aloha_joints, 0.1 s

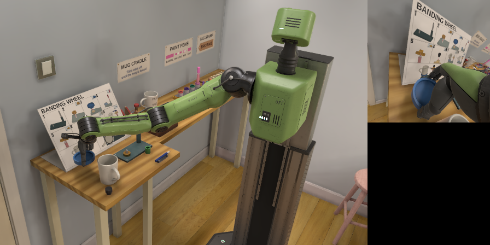R joints 33 47 60 -108 104, 424 -644 89, 6 -8 -100, -70 -71 2, 78, tips 15 1 124, 24 94 125, 6 95 125, -10 41 59. Torso joints 684. Base. Camera 1210 293 892, -76 -45 -47, -54 84 5
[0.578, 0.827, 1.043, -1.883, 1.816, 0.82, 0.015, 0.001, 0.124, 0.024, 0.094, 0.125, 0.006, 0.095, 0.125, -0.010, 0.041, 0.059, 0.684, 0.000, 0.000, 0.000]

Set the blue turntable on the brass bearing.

[0.600, 0.857, 1.094, -1.911, 1.635, 0.67, 0.016, 0.027, 0.124, 0.023, 0.080, 0.126, 0.006, 0.084, 0.125, -0.010, 0.042, 0.057, 0.684, 0.000, 0.000, 0.000]
